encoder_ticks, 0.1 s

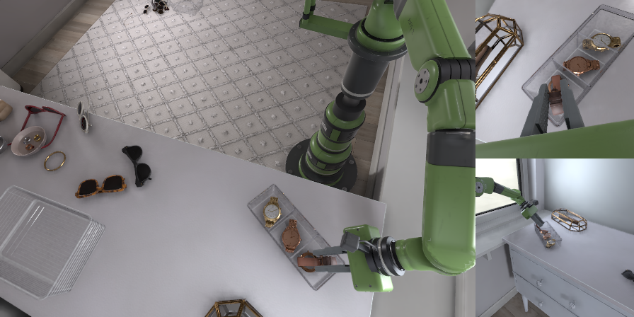R joints -23 81 34 -72 80 -100, 625 82 48, 36 -61 -71, -86 -51 0, 21. Camera 714 12 644, -34 -31 -89, -50 86 -11
1791,2971,2433,1232,2954,913,21

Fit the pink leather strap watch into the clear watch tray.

1791,2971,2433,1232,2955,913,31
